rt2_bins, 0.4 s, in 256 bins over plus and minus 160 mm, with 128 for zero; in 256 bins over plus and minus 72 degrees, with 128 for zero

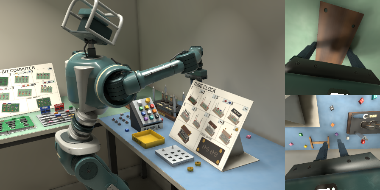R 547 -89 976, 0 0 -100, -18 98 0, 32. L 405 466 813, -1 1 -100, 100 -1 -1, 99. Base. Camera -531 -1579 1512, 44 85 -28, 88 -47 -5

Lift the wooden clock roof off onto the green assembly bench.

0 128 128 128 128 128 128 180 128 128 128 128 128 128 0 128 128 128
